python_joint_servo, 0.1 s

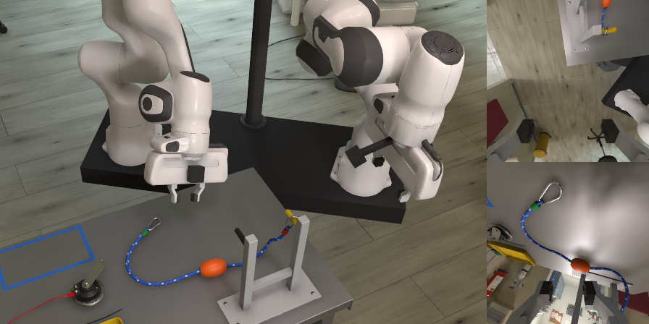R joints 2 -13 28 149 -34 16 25, 492 -100 119, 53 3 -85, -52 80 -30, 36. L joints 71 42 -105 81 48 108 94, 627 312 384, 2 -7 -100, -89 -45 2, 80. Camera 1497 105 1170, -74 -6 -67, -13 99 6
right.servo_j([0.042, -0.224, 0.490, 2.604, -0.590, 0.280, 0.432])
right.gripper.move(0.036)
left.servo_j([1.231, 0.741, -1.835, 1.407, 0.830, 1.881, 1.642])
left.gripper.move(0.080)

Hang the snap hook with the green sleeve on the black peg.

right.servo_j([-0.093, -0.220, 0.570, 2.616, -0.629, 0.316, 0.835])
left.servo_j([1.231, 0.741, -1.834, 1.407, 0.831, 1.880, 1.642])
